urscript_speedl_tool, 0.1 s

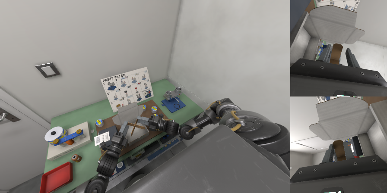R -38 548 333, -96 0 27, 0 100 0, 31. L -115 545 289, 28 1 96, 0 -100 0, 48. Base. Camera 710, 0 71 70, 100 0 0

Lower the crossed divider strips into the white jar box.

speedl(in_tool([0.000, 0.000, 0.000, 0.00, 0.00, 0.00]), a=5) # right
rq_move(255) # right
speedl(in_tool([-0.014, 0.040, -0.050, 0.33, -0.24, 0.39]), a=5) # left
rq_move(144) # left
set_base([0.000, 0.000, 0.00])
